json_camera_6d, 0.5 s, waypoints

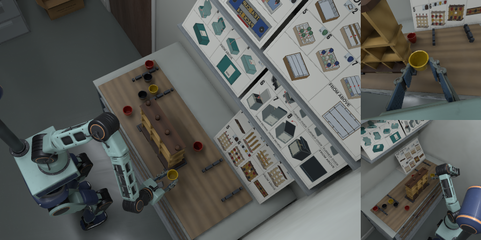R -50 277 1647, 51 -24 83, 72 64 -26, 46. Base. Camera 1744, 7 -42 -90
{"arm": {"position": [-0.050, 0.277, 1.647], "rotation": [0.469, -0.727, -0.501, 0.722, 0.642, -0.256], "gripper": 0.046}, "base": [0.000, 0.000, 0.000]}

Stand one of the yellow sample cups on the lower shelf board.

{"arm": {"position": [-0.133, 0.207, 1.652], "rotation": [0.552, -0.639, -0.536, 0.570, 0.758, -0.317], "gripper": 0.037}, "base": [0.000, 0.000, 0.000]}
